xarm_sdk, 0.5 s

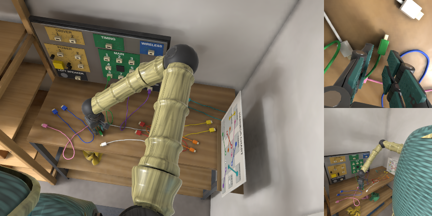R 637 -90 791, 7 3 -100, -45 89 -1, 28. Camera 33 -214 1954, 49 -17 -85, -21 -98 8
arm.set_servo_cartesian([637.2, -89.6, 791.5, -179.5, 4.4, -152.9])
arm.set_gripper_position(210)

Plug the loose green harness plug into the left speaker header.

arm.set_servo_cartesian([637.5, -89.6, 787.1, -179.5, 4.5, -152.9])
arm.set_gripper_position(0)
